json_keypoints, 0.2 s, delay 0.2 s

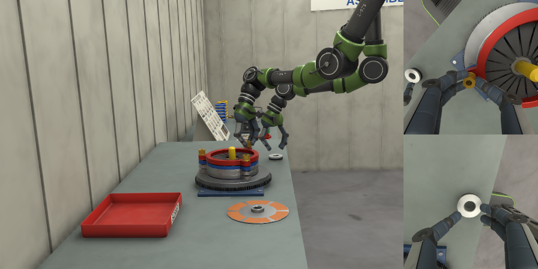R 420 -293 61, -8 -2 -100, -96 -25 9, 33, tips 0 -26 145, 12 25 147, -12 25 147. L 525 -88 128, -5 -5 -100, 71 70 -8, 10, tips 0 13 143, 12 -13 145, -12 -14 146. Base. Camera 462 1613 519, 13 -97 -20, -99 -12 -6
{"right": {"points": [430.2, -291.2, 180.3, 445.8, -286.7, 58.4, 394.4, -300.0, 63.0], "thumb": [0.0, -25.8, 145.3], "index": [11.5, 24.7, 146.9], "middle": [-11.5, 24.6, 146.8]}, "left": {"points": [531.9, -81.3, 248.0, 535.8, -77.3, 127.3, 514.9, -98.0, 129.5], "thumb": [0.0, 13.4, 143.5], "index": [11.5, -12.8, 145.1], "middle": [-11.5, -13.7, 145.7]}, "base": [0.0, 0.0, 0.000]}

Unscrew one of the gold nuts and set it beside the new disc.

{"right": {"points": [429.9, -291.4, 180.3, 445.8, -286.8, 58.4, 393.8, -300.2, 63.0], "thumb": [0.0, -26.0, 145.3], "index": [11.5, 25.1, 146.9], "middle": [-11.5, 25.0, 146.9]}, "left": {"points": [520.7, -79.8, 249.3, 520.5, -78.4, 128.9, 525.0, -97.9, 130.3], "thumb": [0.0, -16.1, 125.7], "index": [11.5, 10.6, 133.4], "middle": [-11.5, 12.5, 132.9]}, "base": [-0.1, 0.0, 0.000]}
